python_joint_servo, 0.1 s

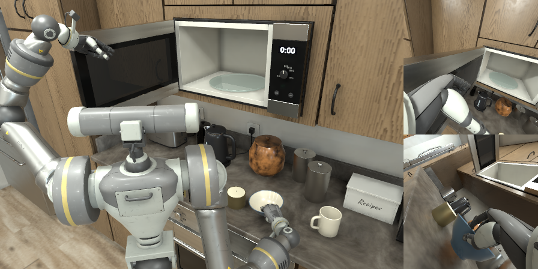R joints -34 -2 63 113 107 -60 -94, 229 -463 81, 71 -11 -69, 70 22 68, 0, tips 17 39 103, 20 52 105, 3 42 104, -10 42 100, -23 46 92. L joints 125 43 -50 96 -74 90 -91, 365 84 746, 0 -77 -63, -100 1 -1, 81, tips 13 10 103, 18 -89 104, 3 -89 105, -11 -90 102, -24 -88 86. Torso joints 370. Camera -664 -98 930, 89 -11 -45, -14 -99 -4
right.servo_j([-0.587, -0.027, 1.092, 1.972, 1.865, -1.043, -1.641])
right.gripper.move(0.000)
right.move_thumb(0.017, 0.039, 0.103)
right.move_index(0.020, 0.052, 0.105)
right.move_middle(0.003, 0.042, 0.104)
right.move_ring(-0.010, 0.042, 0.100)
right.move_little(-0.023, 0.046, 0.092)
left.servo_j([2.181, 0.749, -0.877, 1.676, -1.289, 1.564, -1.581])
left.gripper.move(0.081)
left.move_thumb(0.013, 0.010, 0.103)
left.move_index(0.018, -0.089, 0.104)
left.move_middle(0.003, -0.089, 0.105)
left.move_ring(-0.011, -0.090, 0.102)
left.move_little(-0.024, -0.088, 0.086)
torso.move(0.370)

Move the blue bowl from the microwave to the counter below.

right.servo_j([-0.612, -0.012, 1.048, 1.911, 1.922, -1.008, -1.728])
right.move_thumb(0.010, 0.067, 0.085)
right.move_index(0.017, 0.035, 0.097)
right.move_middle(0.004, 0.033, 0.099)
right.move_ring(-0.009, 0.036, 0.096)
right.move_little(-0.023, 0.045, 0.091)
left.servo_j([2.179, 0.752, -0.877, 1.681, -1.289, 1.563, -1.580])
torso.move(0.371)
